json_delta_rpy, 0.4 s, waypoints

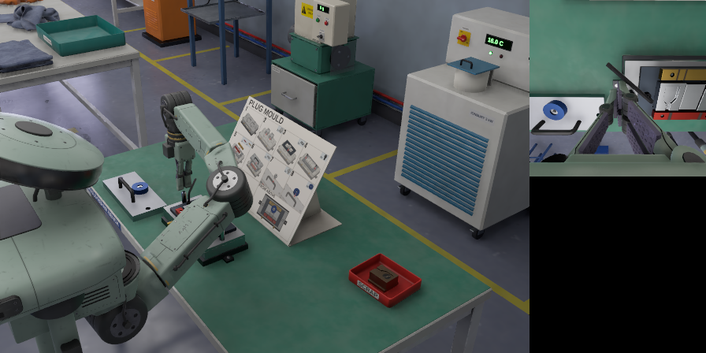R 598 415 99, 0 -1 -100, 0 -100 1, 0. Base. Camera -31 -950 984, 48 72 -50, 83 -56 0

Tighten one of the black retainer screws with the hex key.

{"arm": {"position": {"x": 30.5, "y": -83.6, "z": -0.7}, "rotation": {"roll": 0.4, "pitch": -0.4, "yaw": 0.0}}, "base": {"forward": 0.1, "left": 0.0, "turn_left": 0.0}}
